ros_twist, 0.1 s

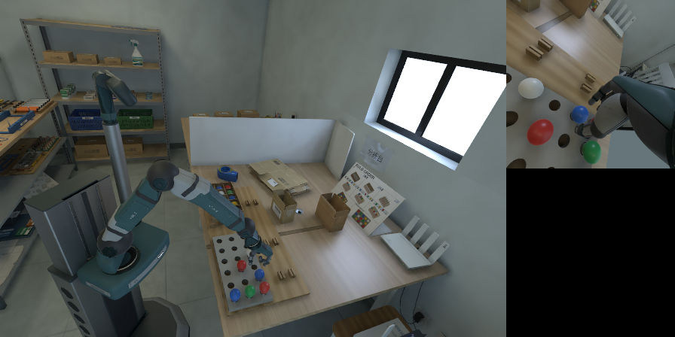R 537 263 878, -15 -10 -98, 86 48 -18, 31, tips 15 15 125, 15 78 125, 7 43 74. Base. Camera 692 -426 1761, -27 82 -51, 93 37 10

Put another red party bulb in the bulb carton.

twist: {linear: {x: 0.142, y: -0.125, z: -0.065}, angular: {x: 0.02, y: 0.02, z: -0.30}}
gripper: {position: 0.031}
thumb: {thumb_x: 0.000, thumb_y: 0.000, thumb_z: 0.000}
index: {index_x: 0.000, index_y: 0.000, index_z: 0.000}
middle: {middle_x: 0.000, middle_y: 0.000, middle_z: 0.000}
cmd_vel: {linear: {x: 0.000, y: 0.000}, angular: {z: 0.00}}
